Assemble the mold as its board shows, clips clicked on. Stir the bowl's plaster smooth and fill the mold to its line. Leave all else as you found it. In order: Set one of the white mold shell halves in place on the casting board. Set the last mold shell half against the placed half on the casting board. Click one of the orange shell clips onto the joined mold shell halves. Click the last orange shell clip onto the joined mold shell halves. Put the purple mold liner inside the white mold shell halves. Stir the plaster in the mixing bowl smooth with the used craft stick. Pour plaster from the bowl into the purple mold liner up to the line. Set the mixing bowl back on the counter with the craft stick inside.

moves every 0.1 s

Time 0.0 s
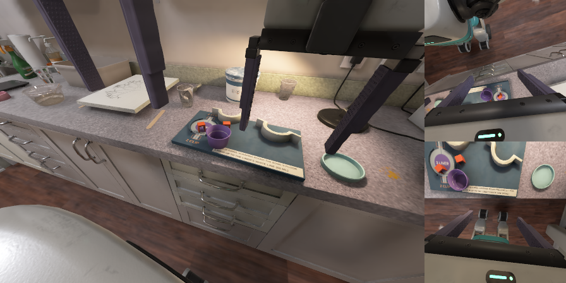C541 R536539302500600500590500457128e588485249 L472523306500600500410500543128e406478278 E526541

hold
E490502
E465505
E435510
E414513
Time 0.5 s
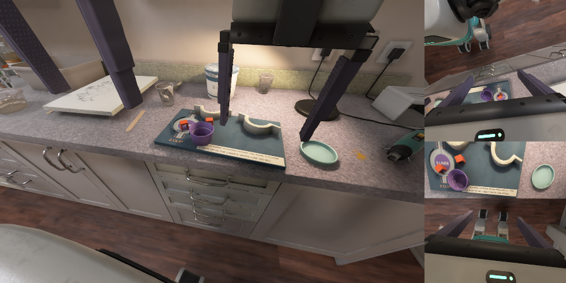C542 R524539306500600500596500472128e584484263 L460522300500600500404500528128e400477261 E516543

E413514
E434510
hold
hold
hold
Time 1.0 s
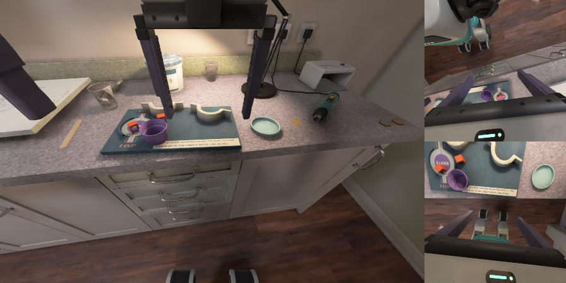C545 R503538309500600500600500500128e573484284 L443521285500600500400500500128e396477231 E500545

hold
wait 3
R500498500 L500498500
R500492500e500492500 L500492500e500492500
R500484500e500483500 L500484500e500483500
R500477500e500478500 L500477500e500478500
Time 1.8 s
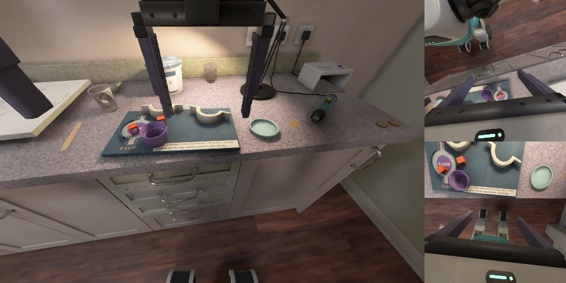C545 R503538309500600500600500500128e573484284 L443521285500600500400500500128e396477231 E500545

R500473500e499477499 L500473500e502477500
R500476500e499478499 L500476500e501478500
R500479499e500479500 L500479500e500480500
R500480500e500480500 L500480500e500480500
R500481500e500480500 L500481500e500480500
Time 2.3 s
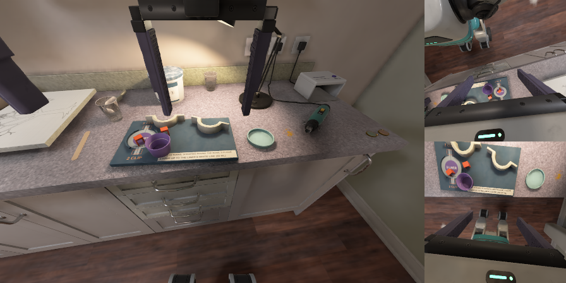C545 R503536309500600500600500500128e573483284 L443519285500600500400500500128e397476231 E500545

R500481500e500480500 L500481500e500480500
R500482500e501481501 L500482500e499481500
R500486500e502482502 L500487500e498482500
Re501490501 L500494500
hold
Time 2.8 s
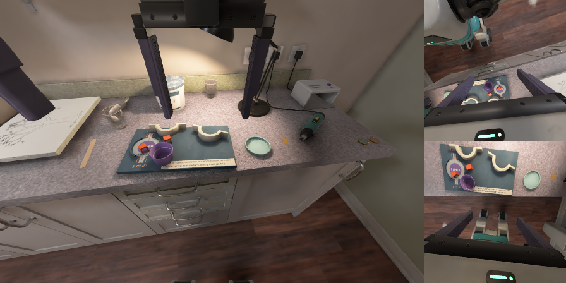C545 R503538309500600500600500500128e573484284 L443522285500600500400500500128e396477231 E500545

hold
hold
hold
L500500500 B500500501
B502500507
B505500519
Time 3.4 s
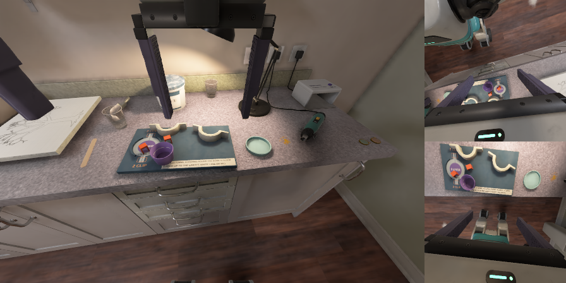C545 R503538309500600500600500500128e573484284 L443521285500600500400500500128e396477231 E500545

B508500534
R499500501 B511501547
L499500500 B514501557
R499500500 B516501565
R499500500 L499500500 B517501570
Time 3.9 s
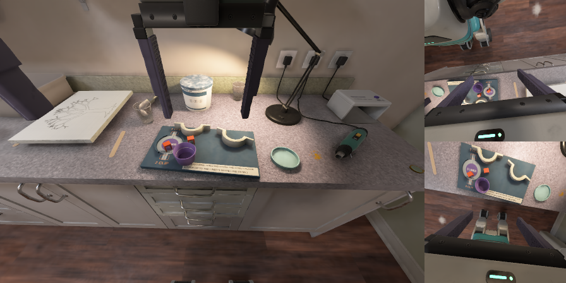C545 R503538309500600500600500500128e573484284 L443521285500600500400500500128e396477231 E500545

B517501572
B517501572
B516501569
B515501563
B513501554
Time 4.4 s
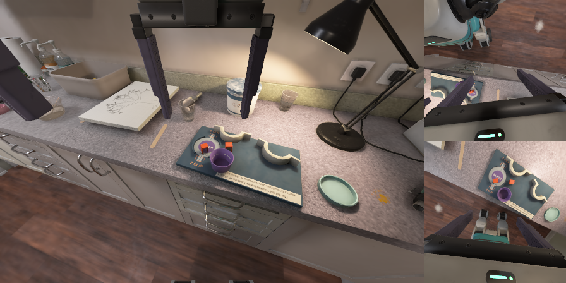C545 R503538309500600500600500500128e572484284 L443521285500600500400500500128e396477231 E500545

B510500544
R501500500 B507500531
B504500517
L502500500
R501500500
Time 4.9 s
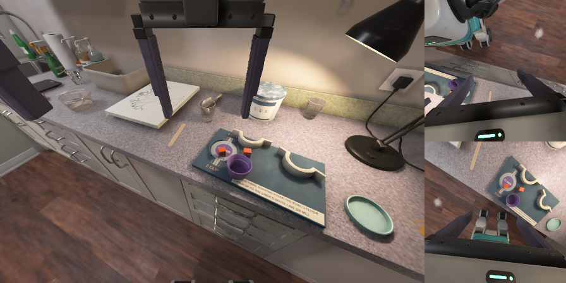C545 R503538309500600500600500500128e573484284 L443521285500600500400500500128e396477231 E500545

hold
hold
hold
hold
hold
L498499500501498499500
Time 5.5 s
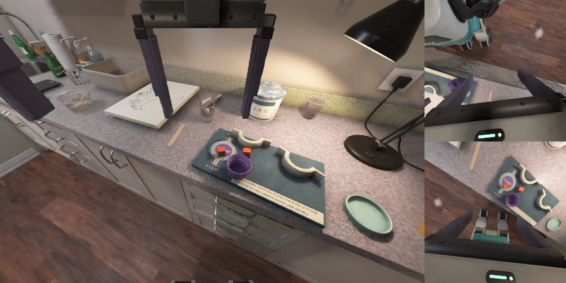C545 R503538309500600500600500500128e573484284 L443521285500600500400500500128e396477231 E500545

L495497501502495498500
L493496502503492497500
L491495502503489496500
L488494503504487494500
L485492503505485493500
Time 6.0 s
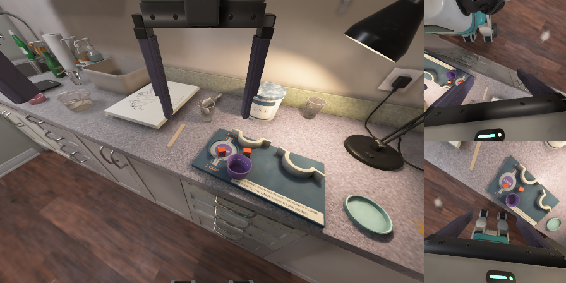C545 R503538309500600500600500500128e573484284 L439519286507600506402508483128e392480227 E500545

L483492503505483492500
L482492503505481490500
L481493504505479488500e484520483
L479493504505478486500e484523483
L478494504504477485500
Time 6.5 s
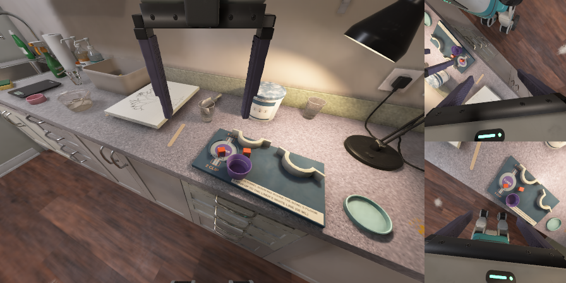C545 R503538309500600500600500500128e573484284 L429515288523595521418530451128e383491218 E500545

L478495505502477483500
L479497507501477481500
L481498508500477480500
L483499509499478479500
L486501512497479478500
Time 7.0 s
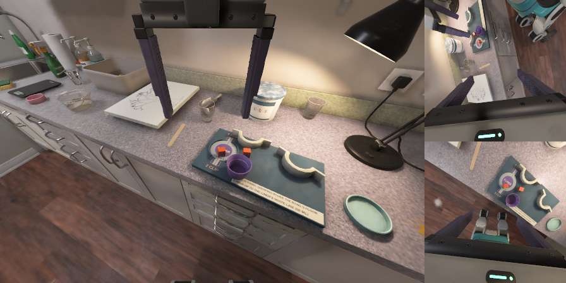C545 R503538309500600500600500500128e573484284 L418513292544582537463554424128e373511216 E500545

L490502515495481477500
L496501517493483476500
L501500519491485476500
L507499521489487477500e494529528
L513498524488489479500e497529536
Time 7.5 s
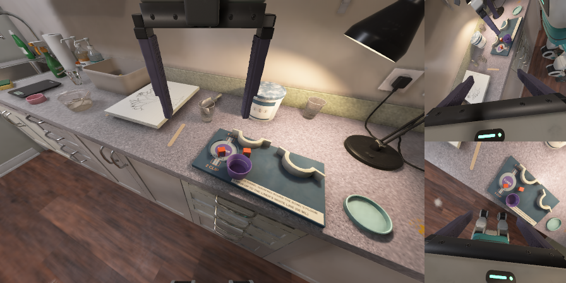C545 R503538309500600500600500500128e573484284 L417513302564563543513547413128e368530227 E500545

Re500499499 L520496525487491480500e500522540
Re499499499 L527492525486493482500e504514541
Re499500500 L534489524485495485500e507506544
Re500500500 L539488523484496488500e510500545
Re500500500 L544491523483496492500e514493545
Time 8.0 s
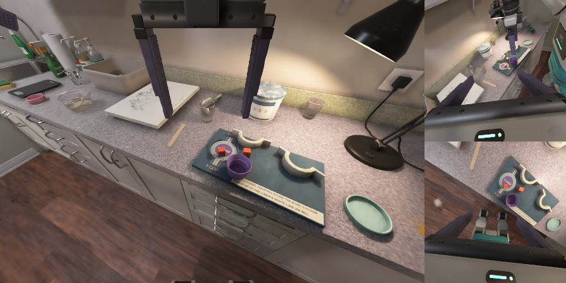C545 R503538309500600500600500500128e573483284 L432509315577553536534513407128e371536250 E500545

L547498523482496497500e517488543
L546509523482497502500e519484539
L541520522483498507500e520482534
L534529520485498511500e520483529
L527535518487498513500e519483524
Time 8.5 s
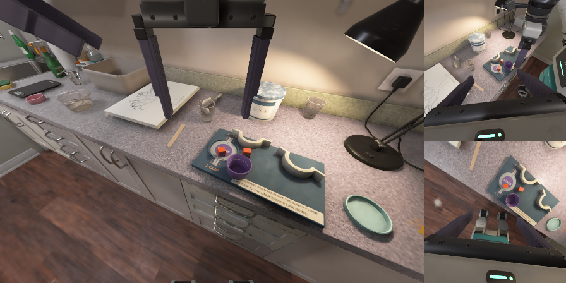C545 R503538309500600500600500500128e573483284 L456516327571568520539485409128e382527272 E500545

L520539516488498515500e518484520
L514539514489497516500e518485518
L510538512491497517500e517484514
L505535511492497517500e517484512
L501531509493497516500e517484511
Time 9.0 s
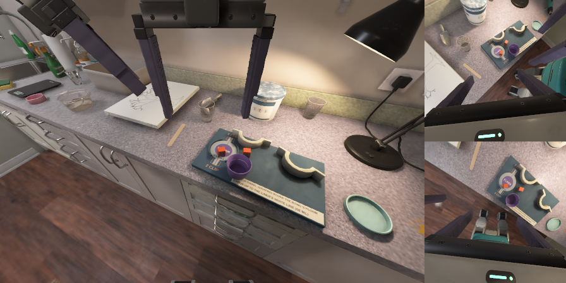C545 R503538309500600500600500500128e573483284 L463537335546589507549481415128e392518281 E500545

L498528508495496516500e516486510
L495525507496496516500e515486508
L493521507497496515500e514487506
L492517506498496513500e513488505
L491514505498496512500e512489504
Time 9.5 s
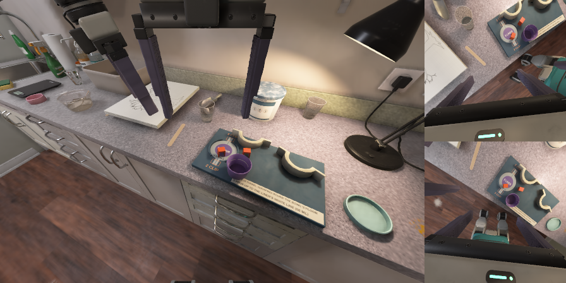C545 R503538309500600500600500500128e573483284 L461550338519598502559490420128e400511286 E500545

L491512504498497511500e511490504
L492509504499497509500e509492503
L492507503500497508500e507494502
L493504502500498506500e506494501
L495503502500499504500
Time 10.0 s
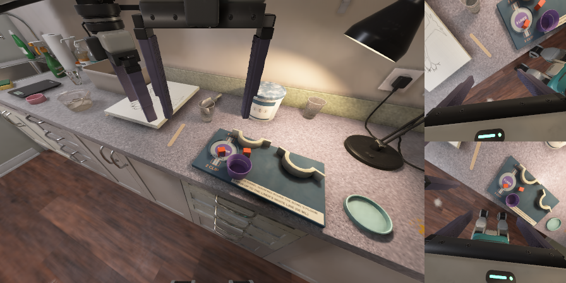C545 R503538309500600500600500500128e573483284 L456554340502600500565499424128e405506287 E500545

hold
L499500500500500501500
L500500500
hold
hold
